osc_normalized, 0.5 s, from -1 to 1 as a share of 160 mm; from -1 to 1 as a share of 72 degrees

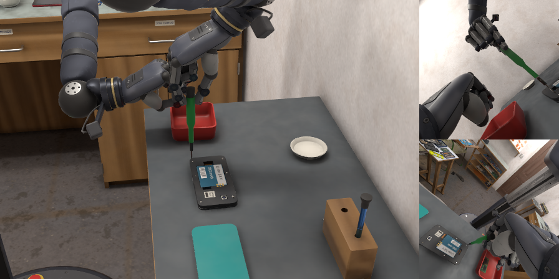R 419 -47 1025, -5 6 -100, -96 -26 3, 1, tips 16 37 124, 16 61 125, 7 45 63, -10 43 56, -22 42 51. L 409 65 961, 83 26 -49, -51 2 -86, 0, tips 21 -44 81, 17 -48 124, 6 -44 74, -10 -40 66, -23 -38 60. Base. Camera 509 -868 1489, -6 83 -56, 100 7 -1

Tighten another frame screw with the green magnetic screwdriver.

[-0.001, -0.001, -0.013, 0.001, -0.003, 0.022, 1.00, 0.000, 0.000, 0.000, 0.000, 0.000, 0.000, 0.000, 0.000, 0.000, 0.000, 0.000, 0.000, 0.000, 0.000, 0.000, 0.000, 0.000, 0.000, 0.000, 0.000, 0.000, 1.00, 0.000, 0.000, 0.000, 0.000, 0.000, 0.000, 0.000, 0.000, 0.000, 0.000, 0.000, 0.000, 0.000, 0.000, 0.000, 0.000, 0.000, 0.000]
